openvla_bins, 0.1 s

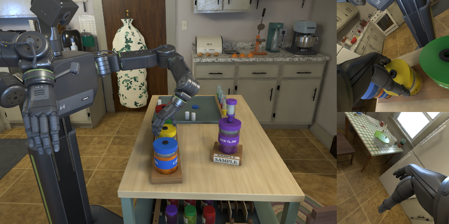R -253 56 551, 3 92 40, 33 37 -87, 81, tips 13 -10 103, 18 89 104, 3 90 105, -11 90 102, -24 88 86. L -12 72 1000, 3 92 39, 93 -17 32, 81, tips 21 8 104, 17 -88 104, 1 -86 105, -12 -81 103, -24 -81 89. Base. Camera 1447, -2 -92 -39

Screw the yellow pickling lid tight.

128 128 128 128 128 128 255 128 128 128 128 128 128 128 128 128 128 128 128 128 128 128 128 128 128 128 128 128 211 128 128 128 128 128 128 128 128 128 128 128 128 128 128 128 128 128 128
